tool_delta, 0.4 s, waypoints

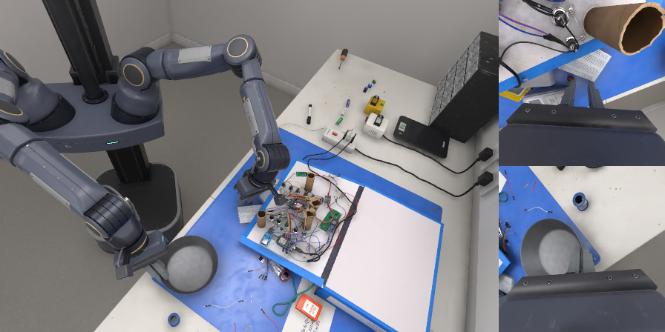R -142 717 200, 40 87 -27, -88 29 -39, 4. L 65 727 438, -22 97 1, -83 -18 -53, 23. Camera 749, 9 78 62, 99 -11 0

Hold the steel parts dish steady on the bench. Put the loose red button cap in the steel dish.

R500501501499500500496 L499498489502517512499
